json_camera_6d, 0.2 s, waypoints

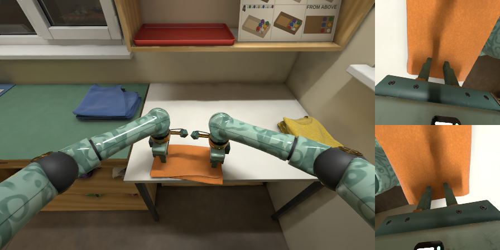R 108 147 661, 1 69 72, 10 -72 69, 30. L -97 131 678, 0 69 72, -8 72 -69, 30. Base. Head 0 46. Camera 1361, 0 -70 -72
{"right": {"position": [0.108, 0.147, 0.661], "rotation": [-0.995, -0.065, 0.070, 0.096, -0.720, 0.687], "gripper": 0.030}, "left": {"position": [-0.097, 0.131, 0.678], "rotation": [0.996, 0.061, -0.057, -0.084, 0.717, -0.692], "gripper": 0.030}, "base": [0.000, 0.000, 0.000], "head": [0.000, 0.800]}

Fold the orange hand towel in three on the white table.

{"right": {"position": [0.109, 0.152, 0.658], "rotation": [-0.997, -0.053, 0.058, 0.079, -0.721, 0.689], "gripper": 0.030}, "left": {"position": [-0.098, 0.139, 0.672], "rotation": [0.998, 0.048, -0.045, -0.066, 0.712, -0.699], "gripper": 0.030}, "base": [0.000, 0.000, 0.000], "head": [0.000, 0.800]}
